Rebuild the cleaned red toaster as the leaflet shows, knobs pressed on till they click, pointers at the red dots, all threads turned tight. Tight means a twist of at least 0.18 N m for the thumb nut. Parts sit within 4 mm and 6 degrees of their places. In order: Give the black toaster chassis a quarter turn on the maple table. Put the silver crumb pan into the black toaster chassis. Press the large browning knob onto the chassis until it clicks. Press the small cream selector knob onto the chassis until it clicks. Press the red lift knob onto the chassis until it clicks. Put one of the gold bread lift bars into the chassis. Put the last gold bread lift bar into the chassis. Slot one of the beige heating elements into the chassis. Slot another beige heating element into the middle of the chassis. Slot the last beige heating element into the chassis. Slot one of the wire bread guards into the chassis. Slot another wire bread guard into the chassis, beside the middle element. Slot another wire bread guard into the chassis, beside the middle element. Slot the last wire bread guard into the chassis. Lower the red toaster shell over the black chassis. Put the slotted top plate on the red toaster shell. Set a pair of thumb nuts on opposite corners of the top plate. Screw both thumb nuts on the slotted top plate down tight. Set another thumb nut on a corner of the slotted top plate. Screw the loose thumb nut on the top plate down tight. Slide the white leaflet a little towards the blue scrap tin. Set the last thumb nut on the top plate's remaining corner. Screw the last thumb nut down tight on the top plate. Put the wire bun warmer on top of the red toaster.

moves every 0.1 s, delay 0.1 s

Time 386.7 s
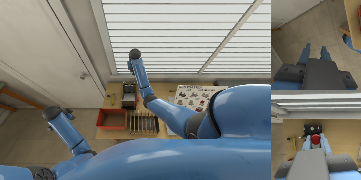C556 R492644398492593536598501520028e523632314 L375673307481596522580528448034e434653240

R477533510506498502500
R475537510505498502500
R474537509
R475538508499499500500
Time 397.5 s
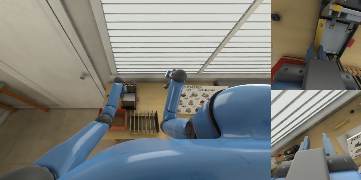C556 R567638379512573567591519464040e550651282 L470695364499600501600501498015e454634286

L518503500
L508501499
L502500500
hold
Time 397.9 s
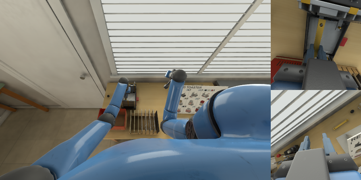C556 R567638379512573567591519464040e550651282 L475696364499600501600501498015e456633286

hold
hold
L500501499
L500504499500500499500
L499508499
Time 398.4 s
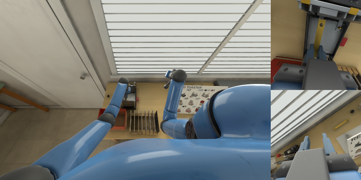C556 R567638379512573567591519464040e550651282 L475696364500600501600500498015e456633286

L499510499
L500511500
L500509500
L500505500
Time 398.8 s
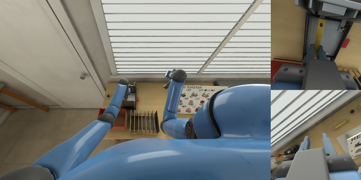C556 R567638379512573567591519464040e550651282 L475702364500600501600500498015e456633286

hold
hold
L500501500500500500510
hold
hold
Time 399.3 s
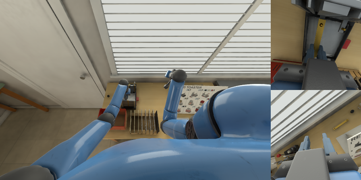C556 R567638379512573567591519464040e550651283 L475702364500600501600500498015e456633287

hold
hold
hold
L500492499
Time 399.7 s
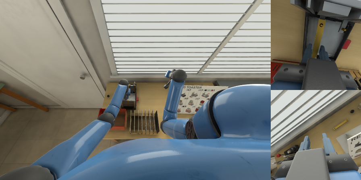C556 R567638379512573567591519464040e550651282 L475702364500600500600500498025e456633287

L500480499
L495471496501500500505
L486466490502501500500
L476465485504502498500
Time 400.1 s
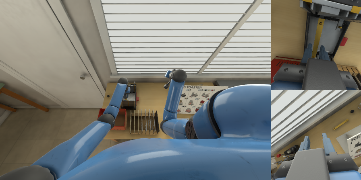C556 R567638379512573567591519464040e550651282 L472690362500600502600500497025e454636282

L470465483508504497500
L467467482510505497500
L465469479510505497500
L465473475510506497500
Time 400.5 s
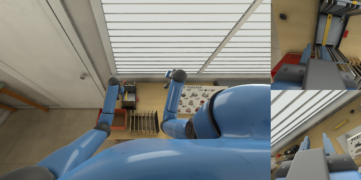C556 R567638379512573567591519464040e550651283 L458675354506598516599495490030e446645270

L467477472510506497500
L469480467510506497500
L470483463509505498500
L473487462507505499500
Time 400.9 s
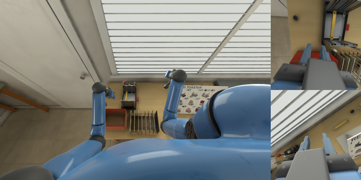C556 R567638379512573567591519464040e550651282 L444666340513594531598493481030e441651253

L477490465506505499500
L482494472505504499500
L487497480503502499500
L492499489502501499500
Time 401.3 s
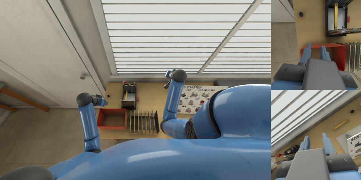C556 R567638379512573568591519464040e550651283 L436663328516592537597493475030e440653241

L497500496
hold
hold
B500499498
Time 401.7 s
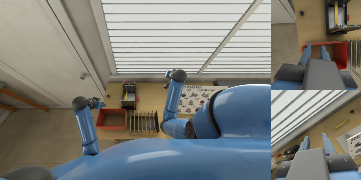C556 R567638379512573567591519464040e550651282 L435663326517591538596493474030e440653239

B501497492
B502494483
B503491474
B503488466
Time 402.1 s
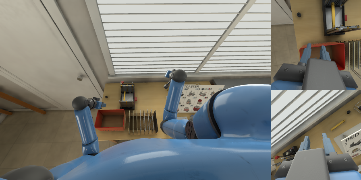C556 R567638379512573568591518464040e551651283 L435663326517591538596492474030e441653240

B504486458
B504483450
B505481443
B505479437
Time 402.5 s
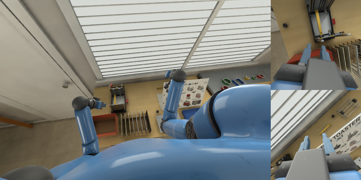C556 R567638379512573567591519464040e548651283 L435663326517591538596493474030e439653237

B506478432
B506476428
B506474425
B506473422
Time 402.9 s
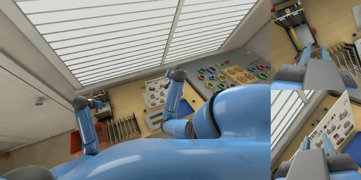C556 R567638379512573567591519464040e550651282 L435663326517591538596493474030e440653239

L501499499 B506473421
B506474421
B506474421
B507474423
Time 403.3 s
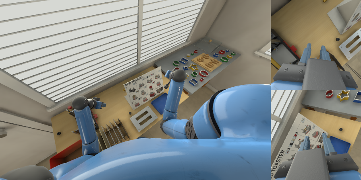C556 R567638379512573567591519464040e550651282 L435663326517591538596493474030e440653239

B506475426
B506476430
B506478435
B505480440
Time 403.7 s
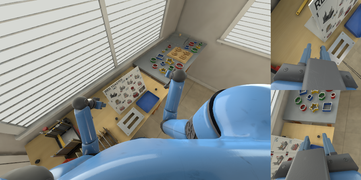C556 R567638379511573567591519464040e550651282 L434663326517591538596493474030e440653239

B504482446
B504485454
B504488462
L499500499500500500500 B503490470
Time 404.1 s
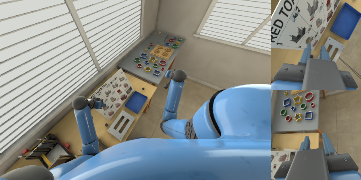C556 R567638379511573567591519464040e548651283 L434663326517591538596493474030e439653238

B502493478
L499500500 B501496488
hold
hold
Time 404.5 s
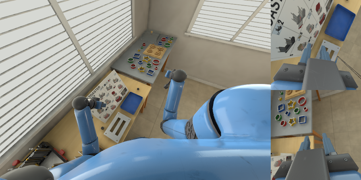C556 R567638379511573567591519464040e550651282 L434663326517591538596493474030e440653239

L488494505501501500500
L477486512503501501500
L469478516506501502500
L463473518509502503500
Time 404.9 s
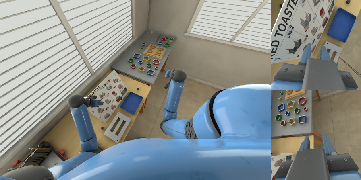C556 R567638379512573567591519464040e550651282 L424655332516589544596497472030e437652245

L459471518511502505500
L457472517512502505500
L455476517513503505500
L453483517512503505500
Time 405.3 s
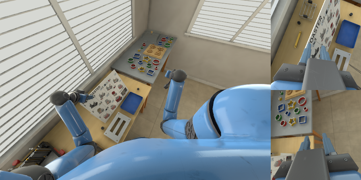C556 R567638379512573567591519464040e550651283 L407645339512581557595508469030e429650253

L455499518508504504500
L458516518503505503500
L467532515498504501500
L476542513494504500500
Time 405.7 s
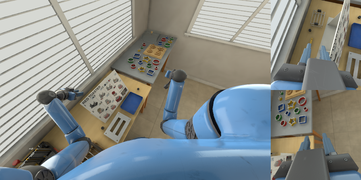C556 R567638379512573567591519464040e550651282 L387653347514579559592512462030e422647257

L483547511492503499500
L488550510491502498500
L492552510492501498500
L495552510493501499500
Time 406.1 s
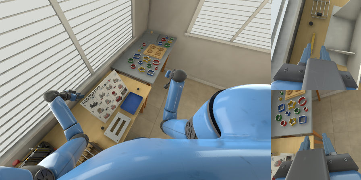C556 R567638379512573567591519464040e550651283 L382673352518585550591505458030e418645261

L496552511494501499500
L497551511495501499500
L498547511497500499500
L499541510498500500500
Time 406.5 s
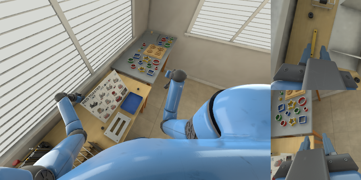C556 R567638379512573567591519464040e550651282 L380697357521588543590500456030e415642267

L500530507
L500519505
L501510502
hold
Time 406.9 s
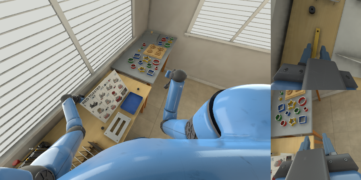C556 R567638379512573567591519464040e550651282 L380704359521588543590500456030e414640270

hold
hold
hold
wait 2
L501509501
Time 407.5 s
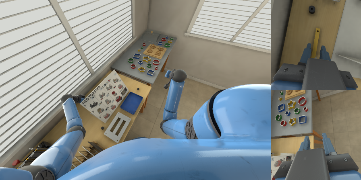C556 R567638379512573567591519464040e550651282 L380705359520588543590500456030e414640270

L502519502499499500500
L502522502
L501521501
L500517500
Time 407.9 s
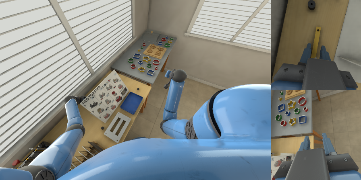C556 R567638379512573567591519464040e550651282 L381713360520588542590500457030e413638272

L499511500
L500505499
L500501499
hold
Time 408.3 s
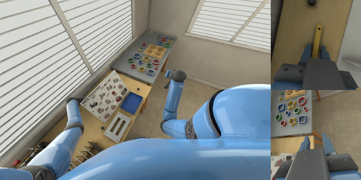C556 R567638379512573567591519464040e550651283 L381717360520588542590500457030e412637274

L500500500500500500470
hold
hold
hold
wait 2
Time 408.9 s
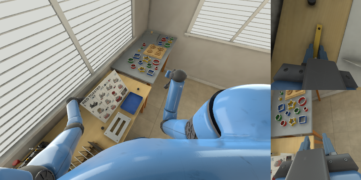C556 R567638379512573567591519464040e550651282 L381717360520588542590500457015e412637274

hold
hold
L500489500
L499478500
L496467497500497500500
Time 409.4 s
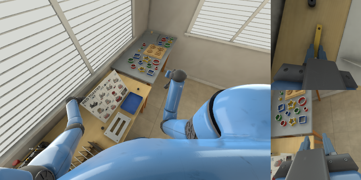C556 R567638379512573567591519464040e550651282 L380712360520589542590500457015e413638272

L493457495500493500500
L489453491499490500500
L485453489499489500500
L484453491500487501500
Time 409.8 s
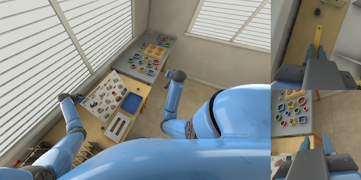C556 R567638379512573567591519464040e550651283 L375689356512589544596501472015e415642267

L484453496500485501500
L487455507499484500500
L492458518499483499500
L498466526499485499500
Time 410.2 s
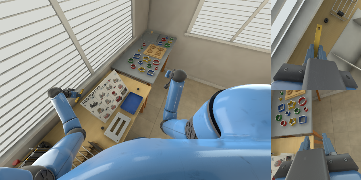C556 R567638379512573567591519464040e550651283 L370672359502589545600501494015e414640270

L502475529499488500500
L503484524499492500500
L503491516500496500500
L502496508
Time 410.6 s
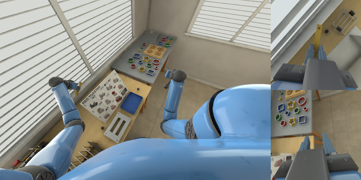C556 R567638379512573567591519464040e550651282 L371665369496590544600500507015e413635278

hold
hold
hold
hold
